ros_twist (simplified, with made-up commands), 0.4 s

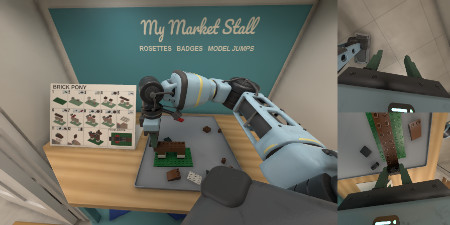R 461 -253 962, 0 0 -100, -70 71 0, 30. L -33 293 260, -32 0 -95, 1 100 0, 60. Base. Head -45 31. Camera 194 -64 1285, 61 -61 -52, -71 -71 0

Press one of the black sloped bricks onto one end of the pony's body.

right_twist: {linear: {x: -0.001, y: 0.000, z: -0.006}, angular: {x: -0.01, y: 0.01, z: 0.00}}
right_gripper: {position: 0.000}
left_twist: {linear: {x: 0.000, y: 0.000, z: 0.000}, angular: {x: 0.00, y: 0.00, z: 0.00}}
left_gripper: {position: 0.060}
cmd_vel: {linear: {x: 0.000, y: 0.000}, angular: {z: 0.000}}
head: {pan: 0.00, tilt: 0.00}
